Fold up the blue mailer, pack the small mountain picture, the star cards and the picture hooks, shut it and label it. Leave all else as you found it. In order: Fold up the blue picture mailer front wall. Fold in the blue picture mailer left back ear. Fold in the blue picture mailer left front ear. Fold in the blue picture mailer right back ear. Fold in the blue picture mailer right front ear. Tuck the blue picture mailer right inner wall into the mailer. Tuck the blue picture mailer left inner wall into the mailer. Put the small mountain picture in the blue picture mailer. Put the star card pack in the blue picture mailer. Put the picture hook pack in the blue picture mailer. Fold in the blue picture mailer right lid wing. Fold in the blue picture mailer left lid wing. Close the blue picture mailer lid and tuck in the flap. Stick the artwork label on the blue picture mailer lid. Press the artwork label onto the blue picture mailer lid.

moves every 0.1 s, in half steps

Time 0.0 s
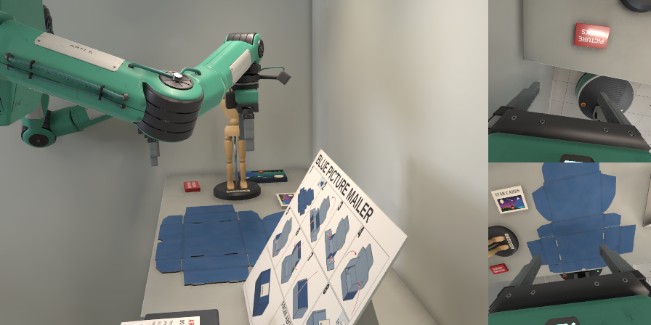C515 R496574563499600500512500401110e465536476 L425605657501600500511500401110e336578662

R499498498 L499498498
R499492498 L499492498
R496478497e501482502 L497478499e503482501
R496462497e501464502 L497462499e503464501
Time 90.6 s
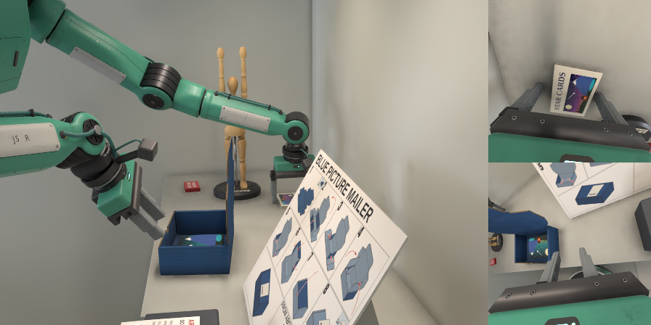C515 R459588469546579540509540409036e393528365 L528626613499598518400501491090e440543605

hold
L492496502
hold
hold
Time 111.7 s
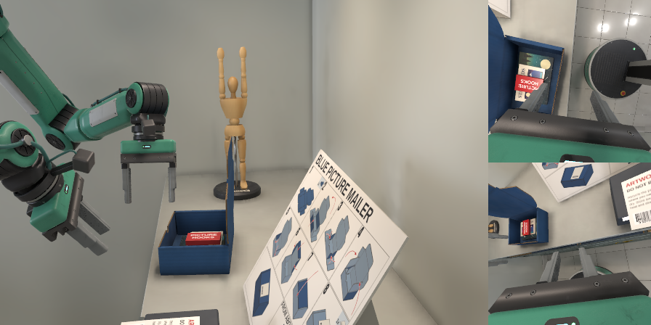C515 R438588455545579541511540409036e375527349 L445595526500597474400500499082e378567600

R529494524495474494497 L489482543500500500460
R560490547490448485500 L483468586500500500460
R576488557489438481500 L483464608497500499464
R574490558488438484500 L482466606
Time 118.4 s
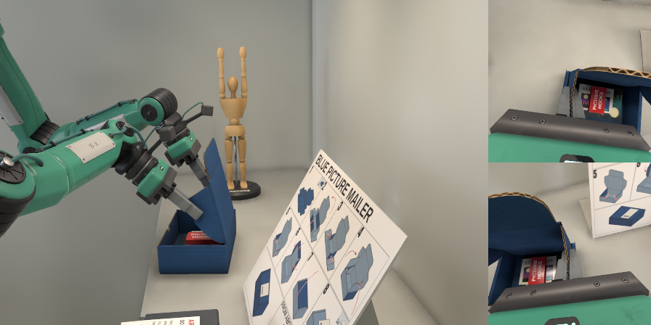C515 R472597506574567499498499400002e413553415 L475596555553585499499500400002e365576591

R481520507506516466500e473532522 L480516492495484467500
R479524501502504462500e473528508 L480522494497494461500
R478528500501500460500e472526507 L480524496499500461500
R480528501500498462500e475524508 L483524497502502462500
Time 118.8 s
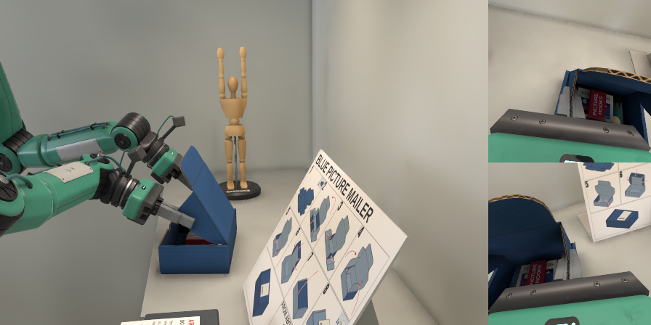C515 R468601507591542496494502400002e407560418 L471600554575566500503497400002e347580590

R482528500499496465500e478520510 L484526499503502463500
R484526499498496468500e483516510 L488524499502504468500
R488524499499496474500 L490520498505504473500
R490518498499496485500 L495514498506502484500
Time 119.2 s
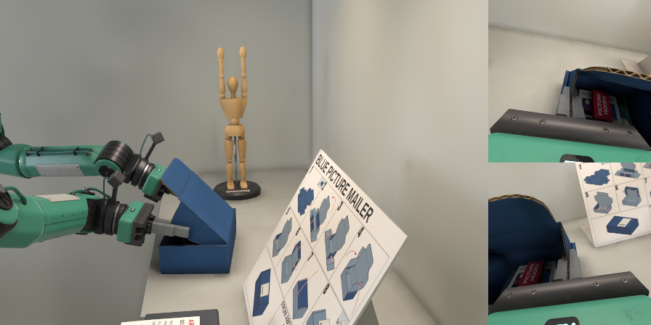C515 R466606507598519497497501400002e403563421 L469605555589546499500498400002e332581586

R493510499500496496500
hold
L501502497502500504500
hold
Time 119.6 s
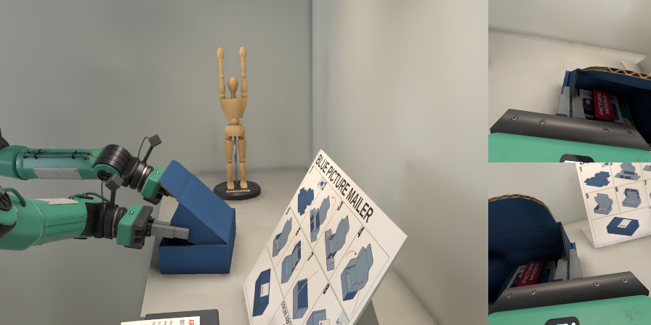C515 R466606507598518498497501400002e403564421 L468605555590544499500498400002e331581585

L501502497502500504540
L500500496502500504540
L501500497501500502540
L499498498501500502528
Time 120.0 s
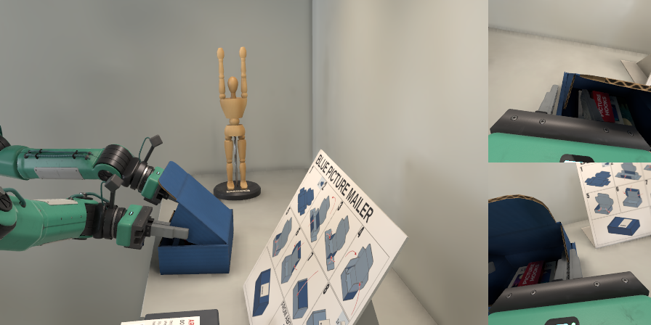C515 R466606507598518498498501400002e403564421 L469606554589545499500498400054e331581585

hold
hold
L482490500
L451474499
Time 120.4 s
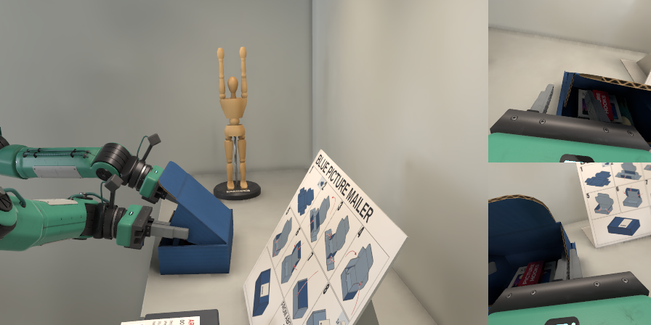C515 R466606507598518498498501400002e403564421 L466604554589546499500499400060e330581585

L432456506506508504500
L437446517519522511500
R497504499499500503500 L455442526529538519500
L468444531537548527500
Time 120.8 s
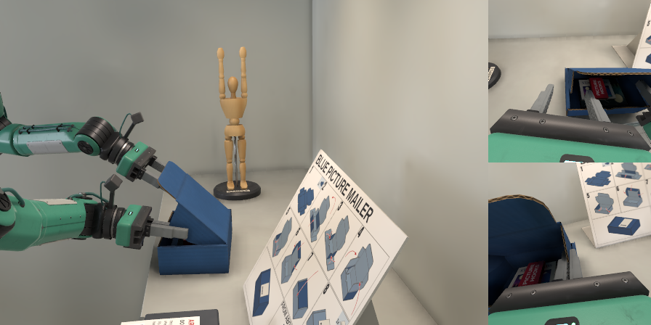C515 R465606507598518499498501400002e403564421 L454593558583555490480513403060e327572605

L478444528541552531500
L485444520542554533500
R498504496 L494444507540556532500
L503446492538558533500
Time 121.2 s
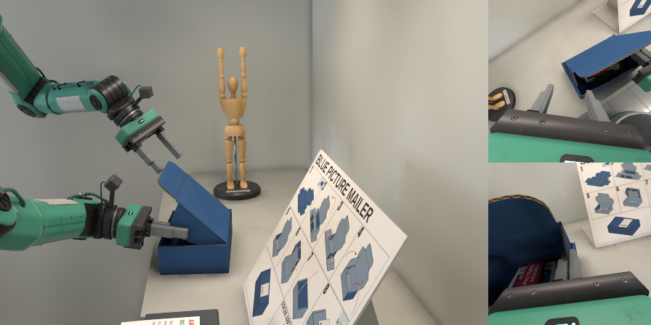C515 R465606507598518499498501400002e403564421 L452582561561577481440530426060e348550634

L515448475538560533500
L524450462535560532500
L533454449533558533500
L540460439533556533500
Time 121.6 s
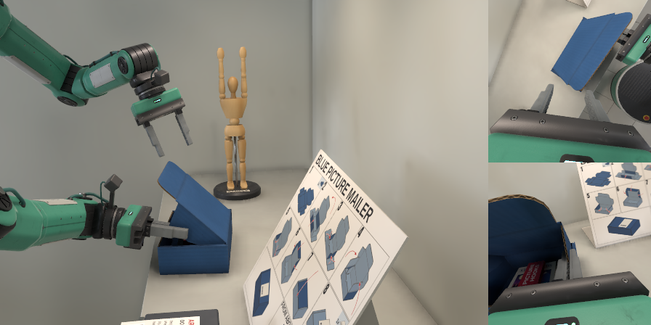C515 R465606507598518499498501400002e403564421 L458572553533593483409526467060e376543632

L547474427532550529500
L554496419526538523500
L554516417522528518500
L544526419521522517500
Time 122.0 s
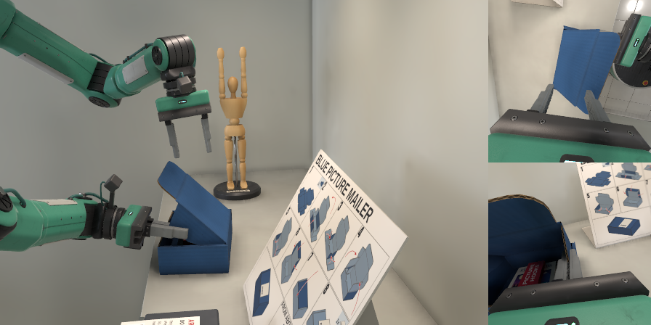C515 R465606507598518499498501400002e403564421 L469573536513599496401512496060e403541611

L516530439515514513500
L476534469507506506500
L455536495501502497500
L457534503498500492500
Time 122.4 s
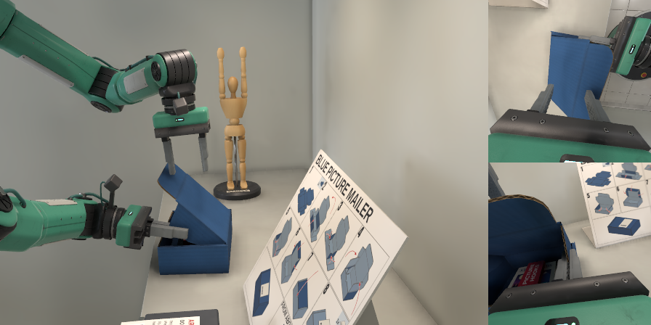C515 R465606507598518499499501400002e403564421 L465581530510600500400510502060e407543603

L472534502498500490500
L485540501500500491500
L496542500500500491500
L506538499499500489500
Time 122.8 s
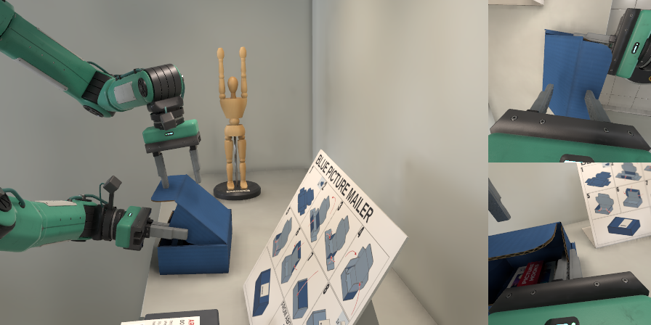C515 R465606507599517499499501400002e403564421 L462588530516599500401516502060e402547606

L515532499499500494500
L520534499501498502500
L520528499501498506500
hold
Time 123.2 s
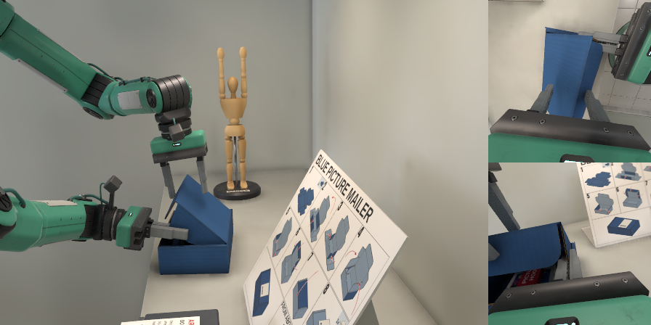C515 R465606507599517499498501400002e403564421 L466593530513599500401513502060e403548604

hold
hold
L500504500499500498471
hold
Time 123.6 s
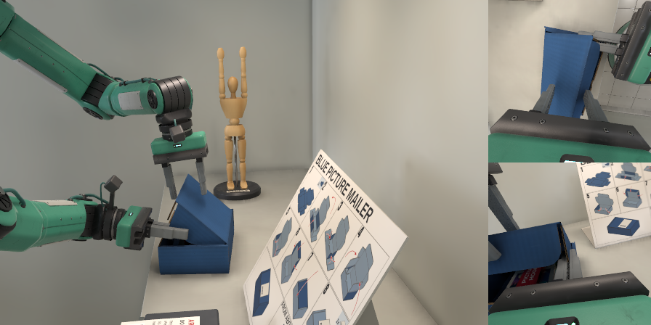C515 R466606507598517498498500400002e403564421 L465593530513599500401513502044e403548604

hold
hold
hold
hold
R496502500504498503512 L501498497
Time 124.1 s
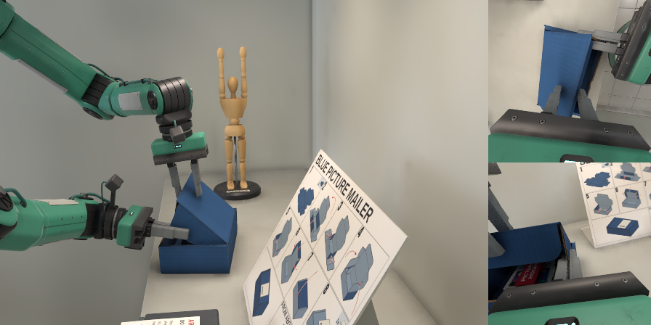C515 R466606507598518497497500400002e403564421 L466594530513599500401513502032e402548604

hold
R496502500
hold
R484496499
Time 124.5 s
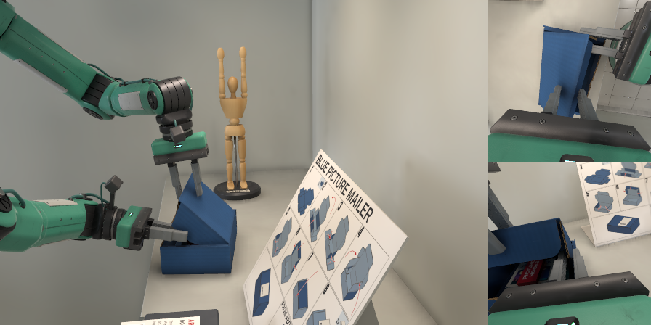C515 R465607507598519498498501400014e402564421 L466594530514599500401514502032e402548604

R455490499
R433484499e484510490 L500500500501502497500
R426482498499500503500e485508487 L502504504501504493500
R431476482497498508500e487502468 L498510505500506487500
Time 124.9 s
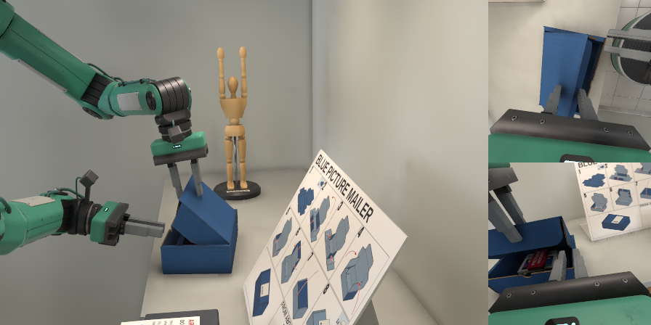C515 R451604506598521499499501400014e399566418 L466594531517599500402517504032e402548605

R443468459496496515500e493490439 L491520504499504479500
R452460441495492522500e499478419 L486524502500500471500
R456456435495492527500e499472414 L483528501499500470500
R457456432493492528500e497468415 L485530501498500468500
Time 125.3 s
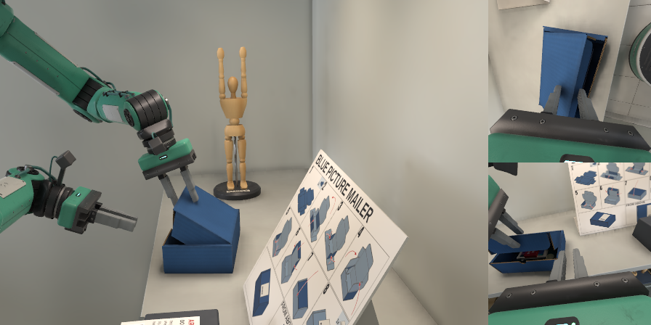C515 R441595494593538503504497400014e398562403 L464599531537593498407537505032e395551610

R455456433493492528500e496464418 L485530501498500468500
R464466448495494522500 L487530502498500468500
R483482473496496511500 L489528501499500470500
L492526502499500474500
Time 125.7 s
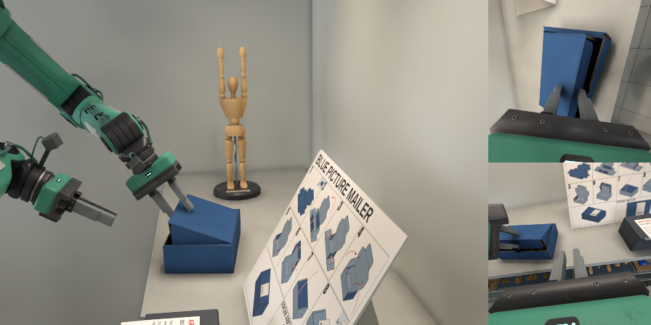C515 R435590485587549506510494401014e397556390 L461605531557582497418557504032e385555613

L494522501499500479500
L494516501499500485500
hold
hold
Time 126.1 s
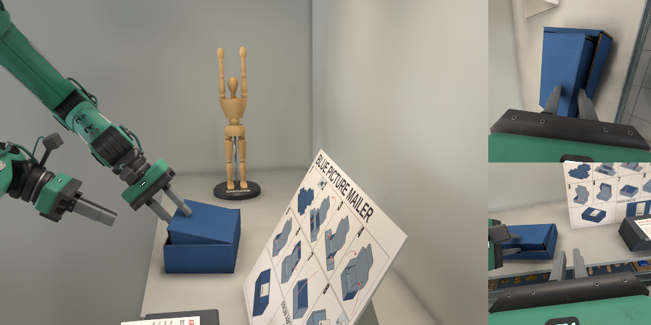C515 R435590485587549505509494401014e397556390 L461607531565576497424565504032e381557614

hold
hold
L494502501501500517506
L487504502502500537500
L483506501503500552500
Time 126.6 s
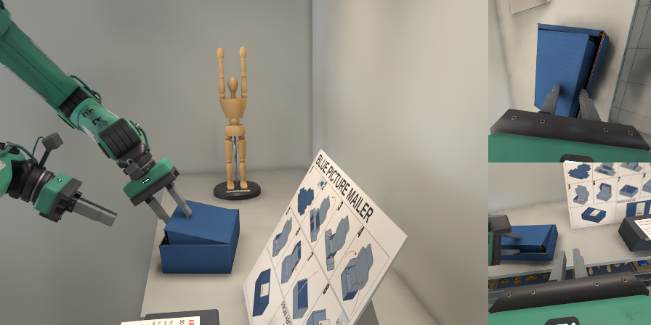C515 R435590485587549505509494401014e397556390 L460608532551586497414551504038e384556613

L485504501503500558500
L484504499504500560500
L488504499504500556500
L493508499503500547500
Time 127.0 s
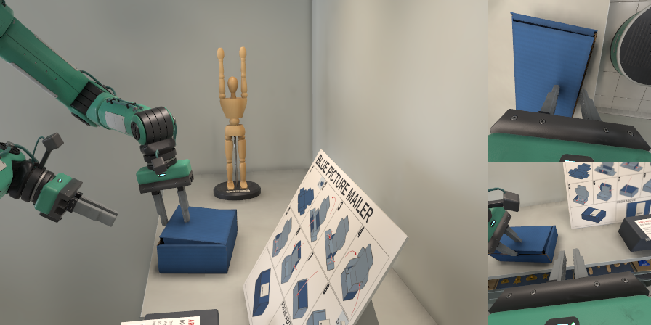C515 R435590485587549505509494401014e397556390 L457609532512599500401512505038e394553608

L495512498501500539500
L497512499500500529500
L497508499501500517500
L497504499502500508500
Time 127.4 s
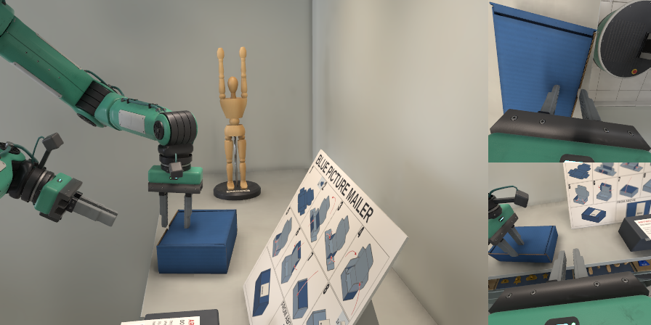C515 R435590485587549505509494401014e397556390 L457611532494600501400494505038e399552602

hold
L497502499
hold
R501498493498498501536 L497498499
R513498458479482503500 L497482499
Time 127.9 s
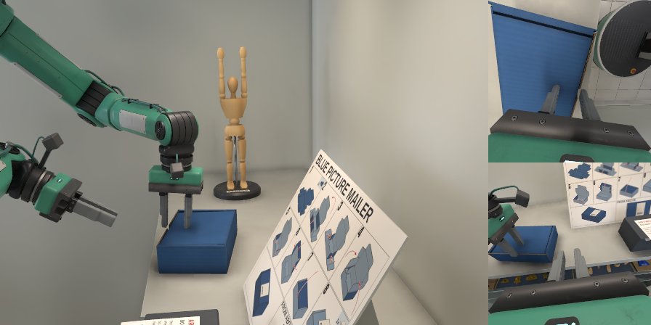C515 R435590485587549506510494401028e397556389 L457611532493600501400493505038e400552602

R524500420459464506500e521414410 L498460501
R530500399448456507500e519390396 L503432501498500501500
R531500397446456508500e508386401 L509418509496500500500
R530500399447456510500e495388411 L524434533489500501500
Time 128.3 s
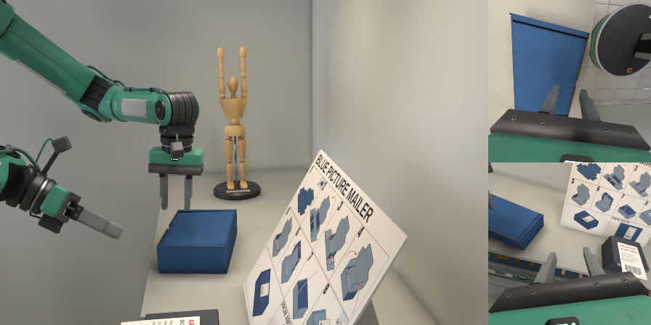C515 R442591466582557512538462416050e400536369 L458599532493600499400493505038e402549604

R528498400447456510500e486390420 L540460556484502503500
R529498402446456508500e481398432 L549480570479502503500
R530500399446456508500e478404444 L552490573478502504500
R531500397447456510500e474408450 L553492574476502505500
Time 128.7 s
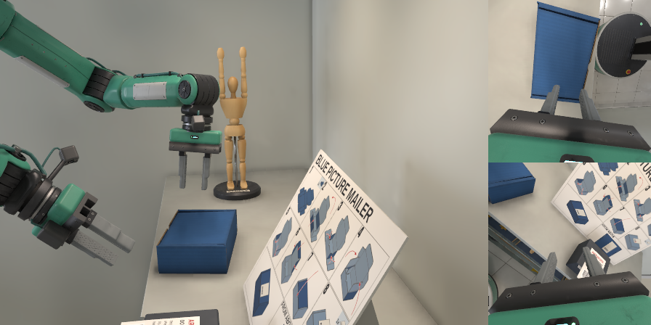C515 R449591444573567513564439453050e396513354 L468593546490598485401491508038e400544612

R531500397447456510500e475416461 L555492574477502502500
R529500398446456508500e476426469 L554492572477500502500
R527500403449458509500e475442474 L550492567479500503500
R517500439468474507500 L530494544487502502500
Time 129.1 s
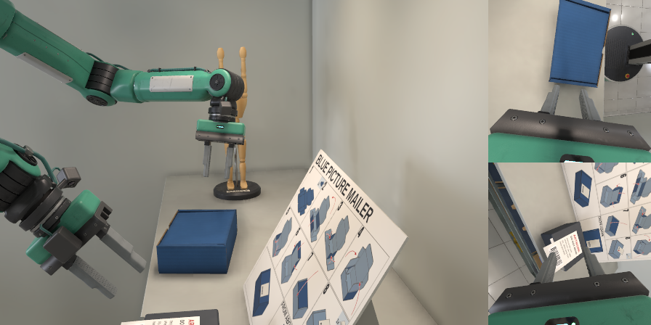C515 R455591422565576508576435501050e390497346 L480592561487594469401490510038e401540615

R505498478487490502500
L498498501
hold
L498500501500498500500
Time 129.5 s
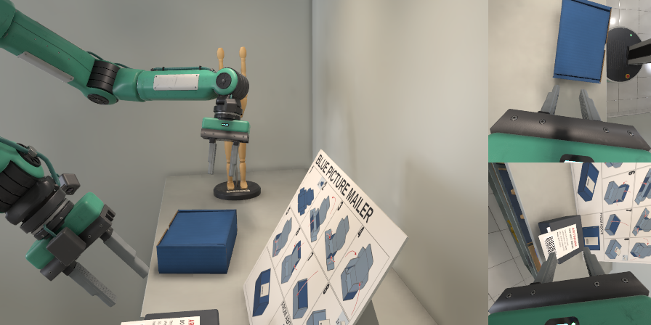C515 R456591419564577507576436508050e389496345 L481591563487594467401490511038e401540616

hold
R497500504
R497500504 L497498499
hold
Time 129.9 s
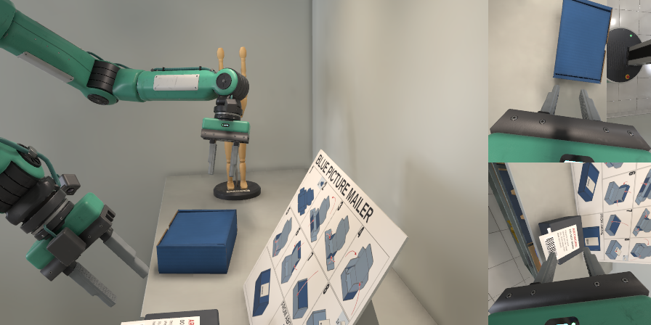C515 R456591419564577507576436508050e389496345 L481592563487593467401490510038e401540615

R499498503
hold
hold
R489534496500502500500
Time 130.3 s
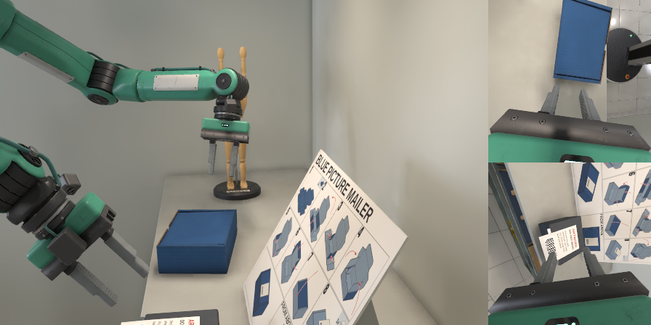C515 R456592420564577507576436508050e389496346 L481592563487593467401490510038e401540615

R480568492500504500500
R484578494
R493566499
R505546502
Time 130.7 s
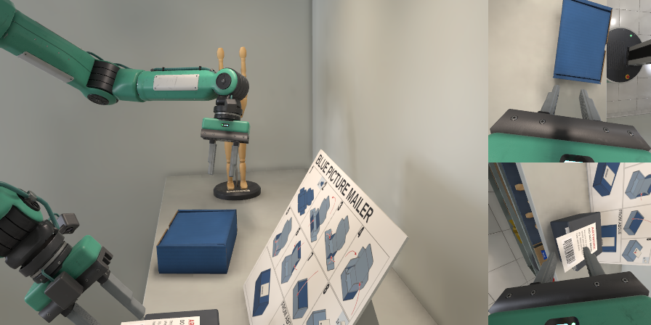C515 R454608419564577506576436507050e391505348 L481592563487594467401490510038e401540615

R513526500
R510508502
R503500501
R498498501
hold
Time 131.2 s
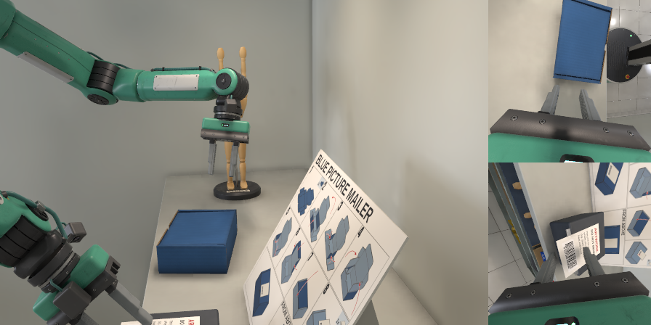C515 R456610419564577506576436507050e393507350 L481592563487594467401490510038e401540615

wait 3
R497496499
Re506496504
hold
hold
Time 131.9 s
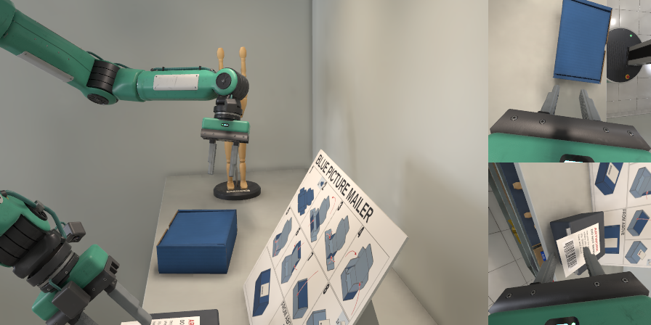C515 R456610419564577506576436507050e393506350 L481592563487593467401490510038e401540615

hold
R500488500500500500460 L496498502500502500462
R503478501500500500460
R503478501500500500460
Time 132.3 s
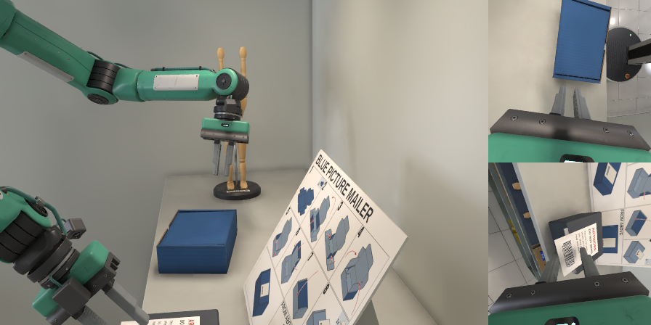C515 R456608419564577506577436507027e393505349 L481592563487593467401490511004e401540615

R503482501502500499473
hold
R497502499
hold
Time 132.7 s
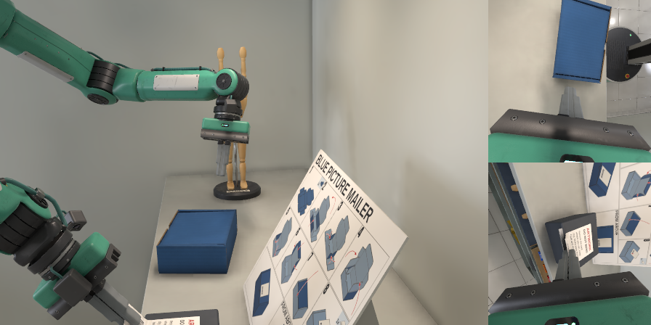C515 R457605419564576506576436507000e392504349 L481592563487593467401490511000e401540615

R502496499
R512482501
R523462502
R535450503499500498500
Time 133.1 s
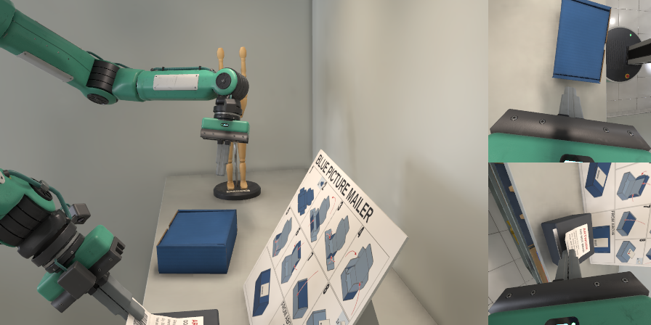C515 R459602419564577506576436507000e393502349 L481592563487594467401490511000e401540615

R533448504e514466502
R533440504
R531432505
R521420512
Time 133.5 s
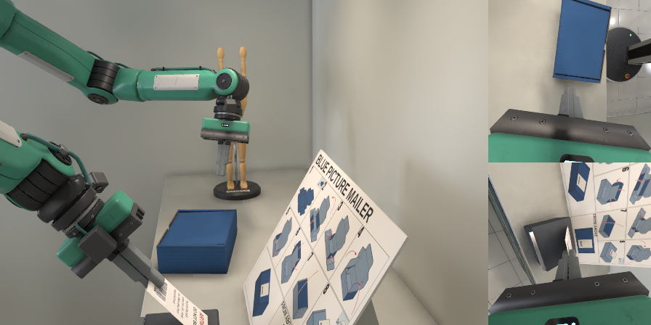C515 R467589420564577506576436507000e394495348 L481592563487593467401490511000e401540615

R510418526500502500500
R503448558501504497500e541486525
R502486592501504497500e576508552
R501508610499504498500
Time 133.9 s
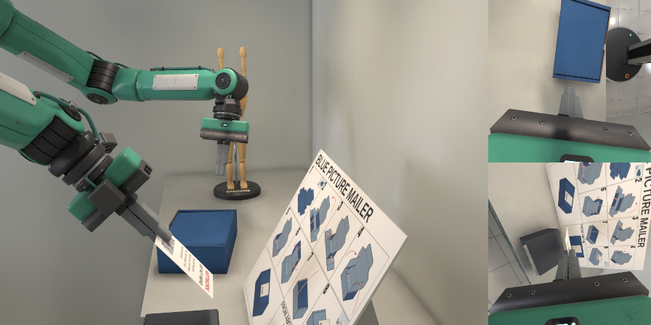C515 R468578431565576505576435505000e402491353 L480591563487594467401490511000e401540615

R501510610499504498500
R499508609500504496500
R498508607500506496500e578530589
R500508606
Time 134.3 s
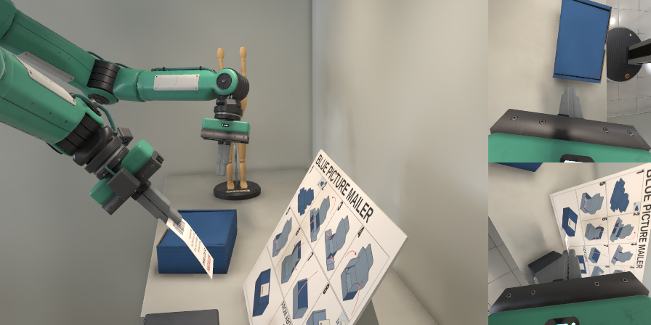C515 R469581452566575503575434503000e419499371 L481592563487593467401490511000e401540616

R501508608501504497500
R501510608501504497500
R500510606499504498500e550530605
R499508605501506497500e543526610
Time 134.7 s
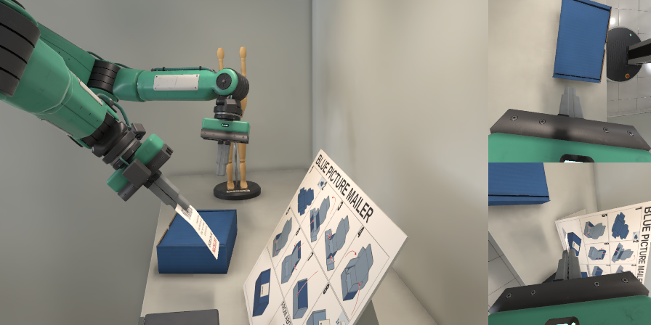C515 R469583478568574500574432500000e431506392 L481592563487593467401490511000e401540616

R500508606501504497500
R500508606501504497500
R500508606501504497500
R499508605501504497500e513524611
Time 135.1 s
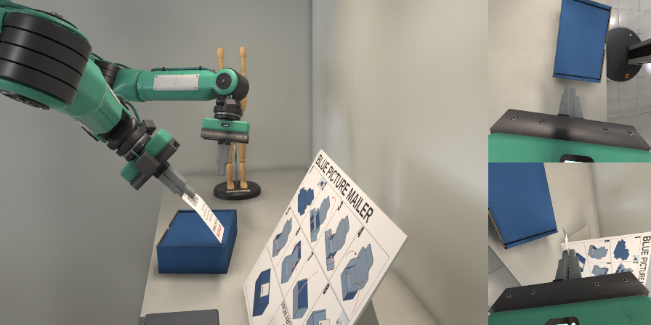C515 R470585502569572498572431497000e437513415 L481592563487593467401490511000e401540616

R499506605500504496500
R499508605500504496500
R500508598499504498500
R500502560
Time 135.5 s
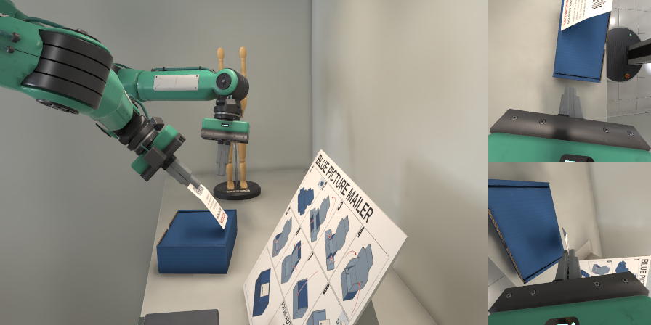C515 R470587524570571495571429495000e437518439 L481592563487593467401490511000e401540616

R498500519502500499500
R498498496
hold
hold
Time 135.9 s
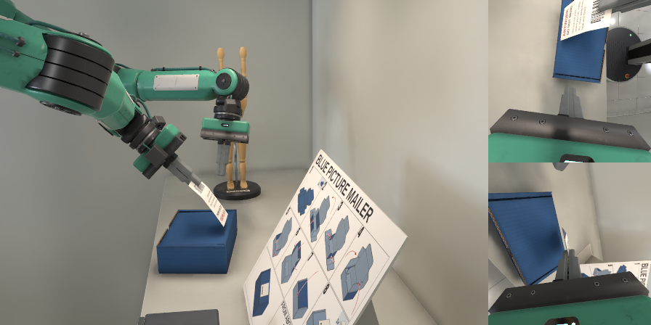C515 R470587527571571495570429495000e436519441 L481592563487593467401490511000e401540615

hold
hold
L497498499
hold
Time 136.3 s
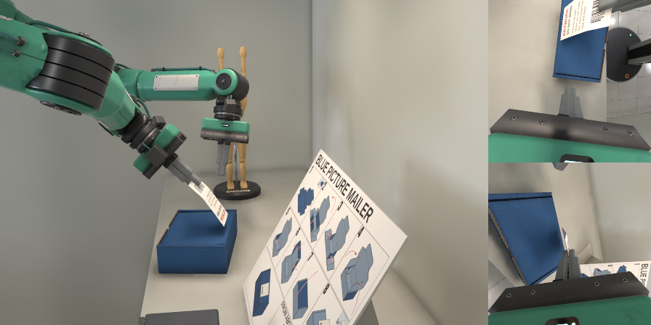C515 R470587527571571495570429495000e436519441 L481592563487593467401490511000e401540616

hold
hold
R498516496
R495534494e494514507
R482540495
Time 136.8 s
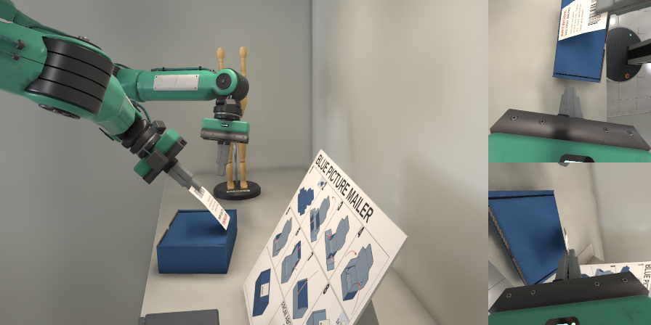C515 R470591527571571495570429495000e436520441 L481592563487593467401490511000e401540616

R471536499 L498498490
R467538500 L496504455504500500500
R469538499 L494512417508500503500
R473538499 L492516395511500504500
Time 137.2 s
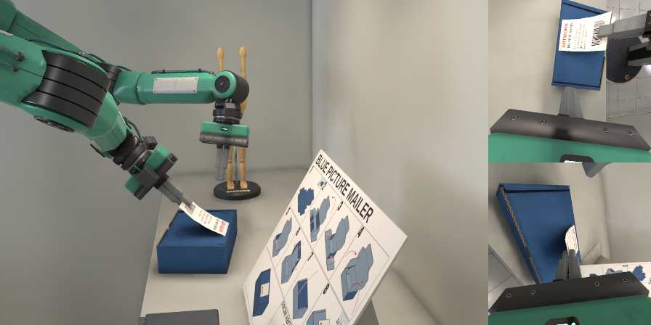C515 R464599527571571495570429495000e433526443 L480593557486594469401489511000e403542611

R478538500 L495520396510500502500
R482534500 L493532401510502502500
R485528501e492512511 L493546410511500499500
R491516500 L493552424511500499500
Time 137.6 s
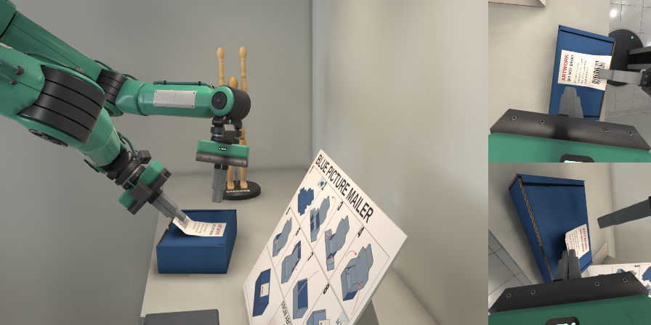C515 R460607527571570495570429495000e431530445 L480601534484596477401486510000e409546597

L491552440508500498500
L494546465
L496534486
L499518498500500500500
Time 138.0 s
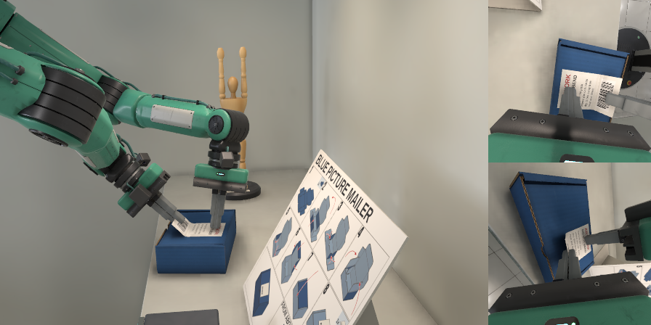C515 R460608527571571495570429495000e430531445 L479610526485597480401486510000e410549589

hold
hold
R497496499500500500516
hold
